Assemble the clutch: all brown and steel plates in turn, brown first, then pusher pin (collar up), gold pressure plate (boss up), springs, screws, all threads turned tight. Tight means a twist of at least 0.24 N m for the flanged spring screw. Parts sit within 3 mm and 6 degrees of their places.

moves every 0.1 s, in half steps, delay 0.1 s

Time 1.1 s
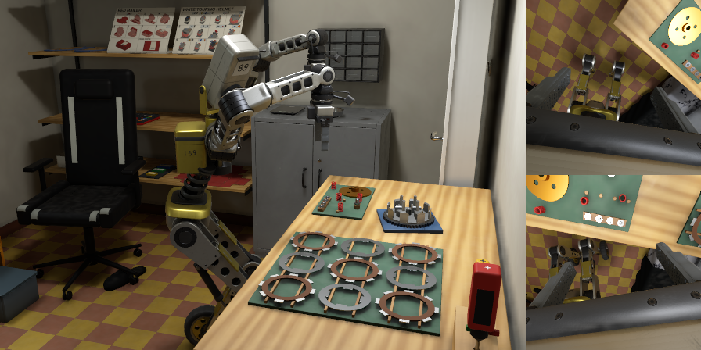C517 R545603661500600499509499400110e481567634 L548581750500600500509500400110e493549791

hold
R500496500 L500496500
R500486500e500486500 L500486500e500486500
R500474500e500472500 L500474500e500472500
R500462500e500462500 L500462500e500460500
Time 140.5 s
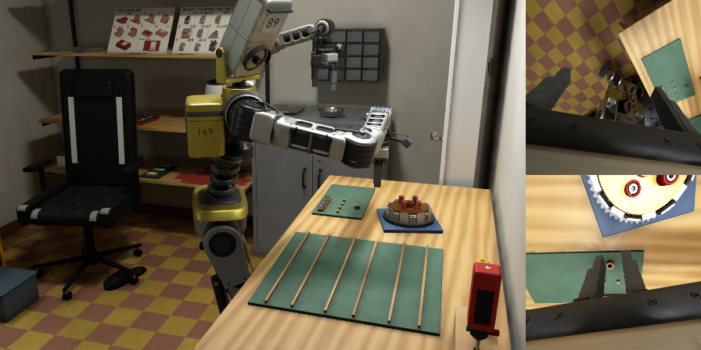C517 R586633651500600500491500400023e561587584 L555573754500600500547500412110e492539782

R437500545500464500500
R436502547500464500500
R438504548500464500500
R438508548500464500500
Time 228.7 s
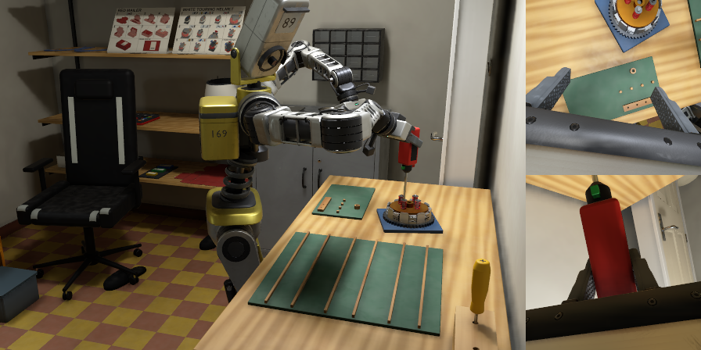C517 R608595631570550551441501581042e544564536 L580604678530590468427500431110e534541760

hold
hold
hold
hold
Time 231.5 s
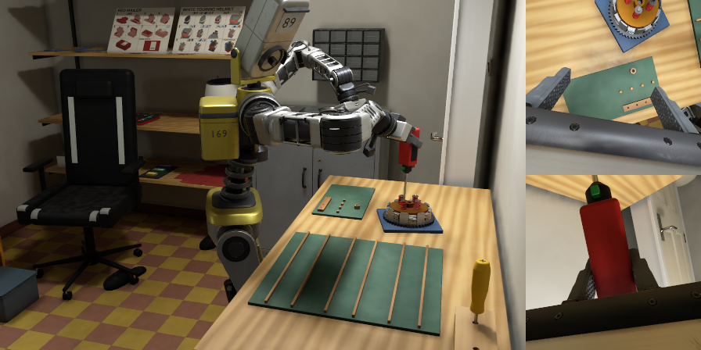C517 R608595631570549552440500580042e543564536 L580604678530590468427500431110e534541760

R503506499
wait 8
R504506498502508501500
R504506498502510501500
hold
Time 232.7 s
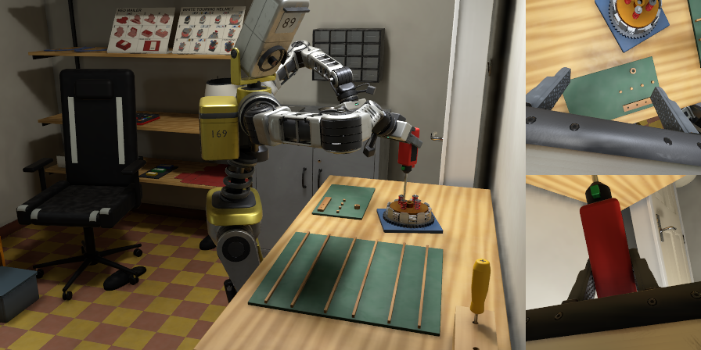C517 R608595632570549552440501580042e544564536 L580604678530590468427500431110e534541760

hold
R502502497502504501500
R499498497502498501500
R499492497
R499486497
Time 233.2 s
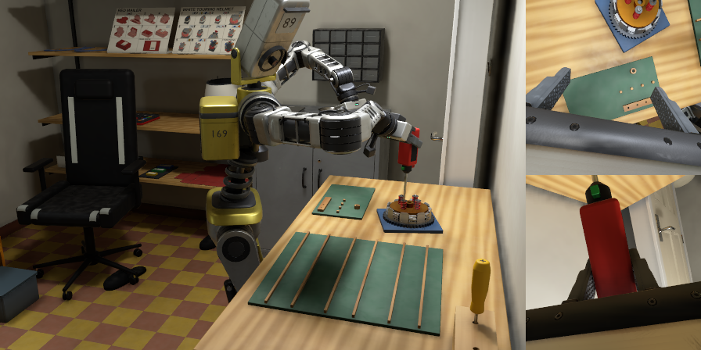C517 R608595631569549553439500579042e543564536 L580604678530590468427500431110e534541760

R499472495
R498458483498502499500
R497464450498508499500
R499478417501512498500
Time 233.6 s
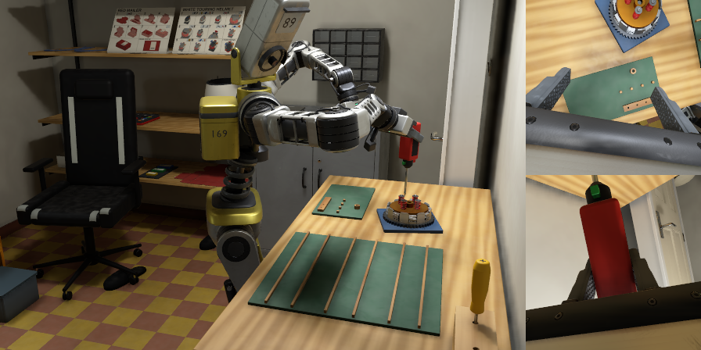C517 R608590629570549552440500580042e541563535 L580604678530590468427500431110e534541760

R499490393501516498500
R497496388500516500500
R497498388500518500500
R500496387500518500500
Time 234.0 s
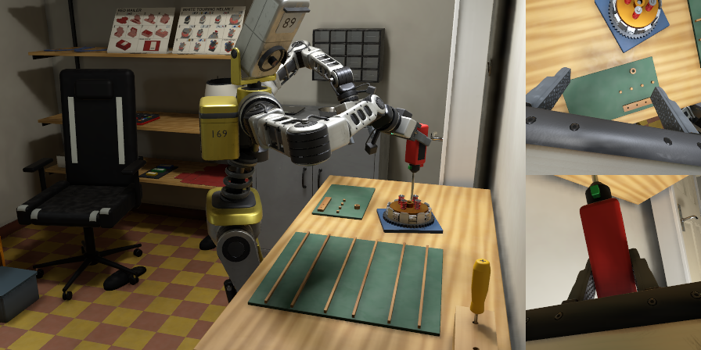C517 R608588606575549544449500586042e525567526 L580604678530590468427500431110e534541760

R498498386500518500500
R497498385500518500500
R496498387500518500500e431532495 Le499500502
R493498388500518500500
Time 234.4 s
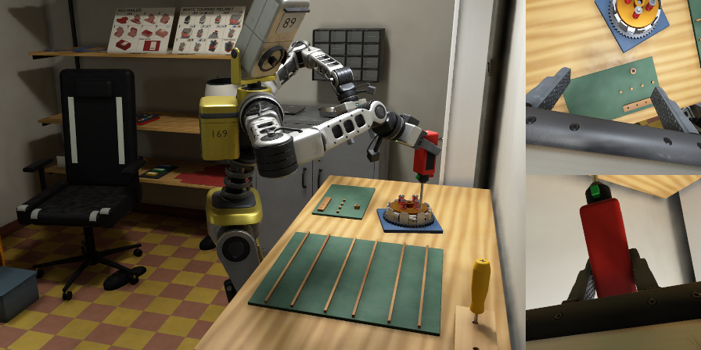C517 R608587582580549533462500592042e507573523 L580604678530590468427500431110e534541760

R491498387500518500500
R488500387500518500500
R486498388500520500500
R483498389500520500500e457522507
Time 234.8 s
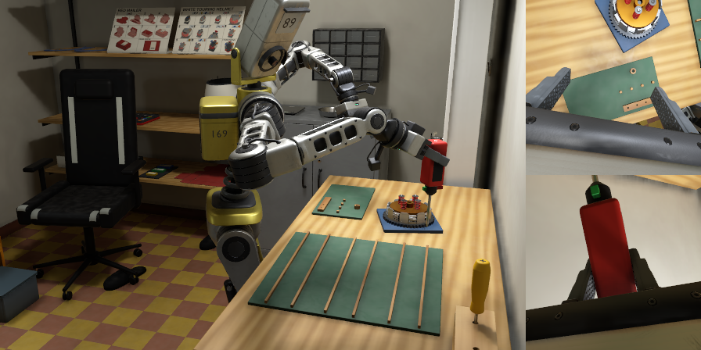C517 R606588558584549523474500597042e495579523 L580604678530590468427500431110e534541760

R481498388498520499500e463524509
R478500389501520498500e467518509
R476500389501520498500e467514509
R473498390500520500500e477514508
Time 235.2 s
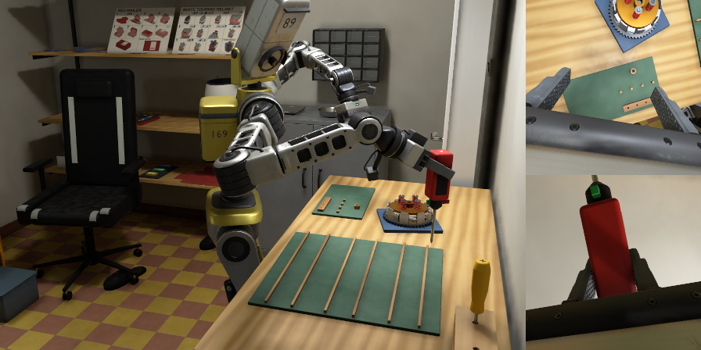C517 R601588534587549510488500599042e486583525 L580604678530590468427500431110e534541760

R470496391500520500500e480512507
R468500392500520500500e483510506
R466502391498522499500e483506506
R463500391498522499500e488506505
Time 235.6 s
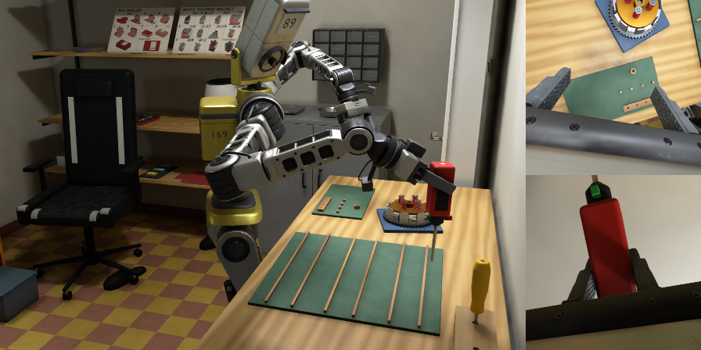C517 R595588510587549498503500600042e482586526 L580604678530590468427500431110e534541760

R463500391500522500500e494504503
R463500391500522500500e500500500
R465498392500520500500e505498499
R467500393500520500500e515496495
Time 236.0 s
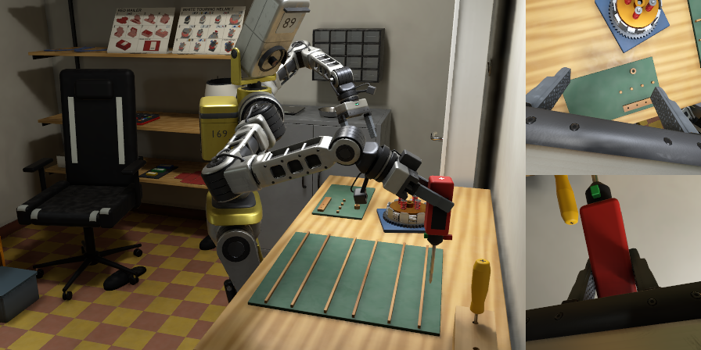C517 R587588486586549484519500598042e480586527 L580604678530590468427500431110e534541760

R481500392500518500500e528490491
R500500392498516499500e548478484
R529498401498512499500e573470482
R549500415
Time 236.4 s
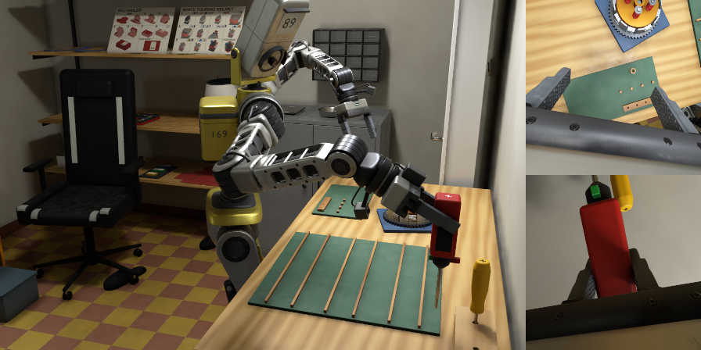C517 R585589463583549473531500595042e486584525 L580604678530590468427500431110e534541760

R557506429
R553514443
R534522464
R515526486
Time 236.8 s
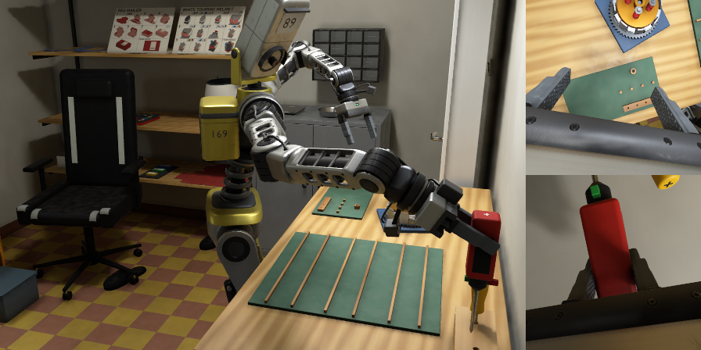C517 R596591449583548472532500595042e506575523 L581604678530590468427500431110e534541760

R502520497500502500500
R500508500
hold
hold
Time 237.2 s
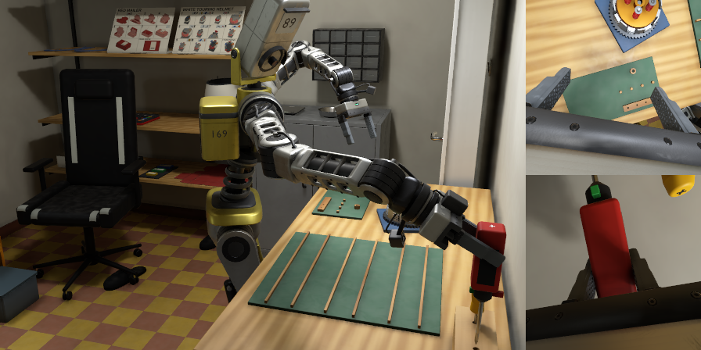C517 R596595448583549472533500595042e510573523 L580604678530590468427500431110e534541760

hold
hold
R501496503
hold
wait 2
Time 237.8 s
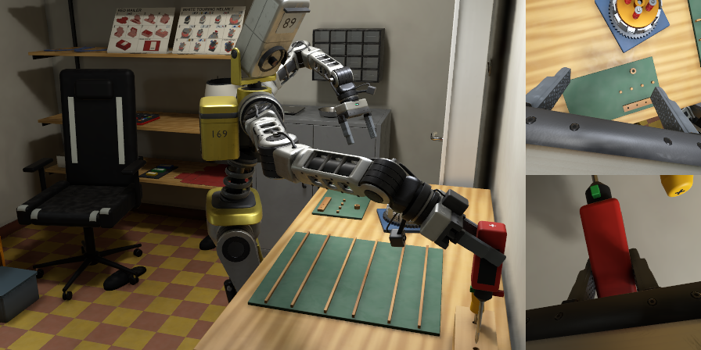C517 R597595448583549472533500595042e510573523 L580604678530590468427500431110e534541760

R500504500498500499500
R498510499
R498512499498500499500
R500512500
R500516500
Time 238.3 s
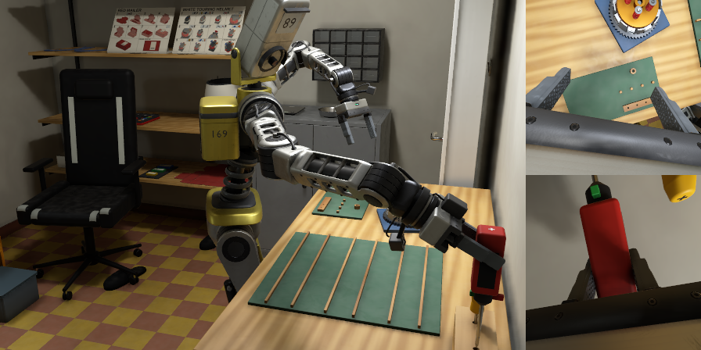C517 R596597448583548471533500595042e509574523 L580604678530590468427500431110e534541760

R500522500
R500534500
R500546500
R500550500
